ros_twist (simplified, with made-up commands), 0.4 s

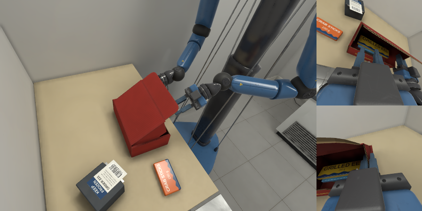R 473 -139 979, 96 -13 -24, -14 -99 -1, 7. L 407 74 1029, 85 -16 -50, 2 -94 33, 28. Base. Camera 772 394 1559, -43 -51 -74, -84 53 12

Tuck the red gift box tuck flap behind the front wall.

right_twist: {linear: {x: 0.000, y: 0.000, z: 0.000}, angular: {x: 0.00, y: 0.00, z: 0.00}}
right_gripper: {position: 0.008}
left_twist: {linear: {x: -0.050, y: -0.094, z: 0.097}, angular: {x: -0.68, y: 0.93, z: -0.12}}
left_gripper: {position: 0.028}
cmd_vel: {linear: {x: 0.000, y: 0.000}, angular: {z: 0.000}}
